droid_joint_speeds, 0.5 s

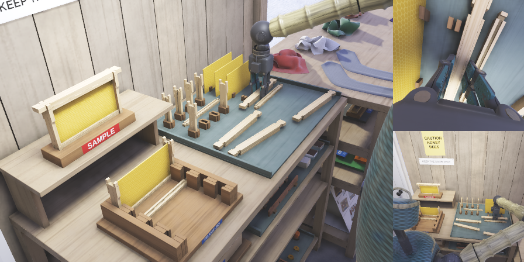R joints 125 61 38 94 -74 -68 -68, 741 -519 893, 0 1 -100, -100 -2 0, 26. Torso joints 611. Base. Camera 83 707 1614, 53 -65 -55, -80 -60 -5

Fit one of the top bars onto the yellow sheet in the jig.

[0.12, -0.02, 0.00, 0.04, 0.05, -0.09, 0.04, 1.00, 0.000, 0.000, 0.000, 0.000]
